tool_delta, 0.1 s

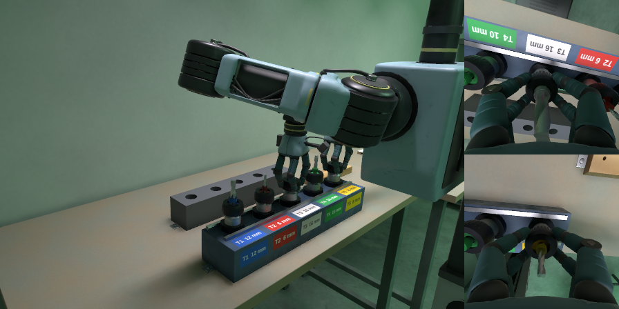R 324 349 992, 1 100 0, 68 0 73, 30, tips 19 -24 130, 19 22 131, -19 23 130, -19 -23 131. L 166 347 852, 0 100 0, -59 0 -81, 28, tips 20 22 130, 19 -22 130, -19 -22 130, -19 22 130. Base. Camera 490, 1 31 95, 100 -2 0

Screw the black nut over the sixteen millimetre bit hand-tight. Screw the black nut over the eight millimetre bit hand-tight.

R500499499500500494503t500497500i500503500m500504500r500497500 L500500500500500494503t500503500i500497500m500497500r500503500
